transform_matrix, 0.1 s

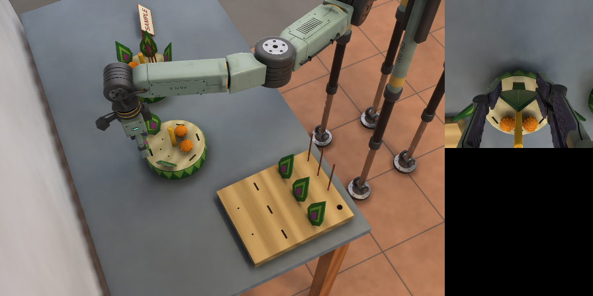R 897 82 845, 0 0 -100, -9 -100 0, 55. Base. Camera 933 844 1913, -17 -51 -84, -90 42 -7
matrix: 0.996 -0.094 0.002 0.897 -0.094 -0.996 -0.002 0.082 0.002 0.002 -1.000 0.845; gripper: 0.055
base: 0.000 0.000 0.000

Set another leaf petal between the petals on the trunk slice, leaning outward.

matrix: 0.996 -0.093 0.003 0.896 -0.093 -0.996 -0.002 0.082 0.003 0.002 -1.000 0.842
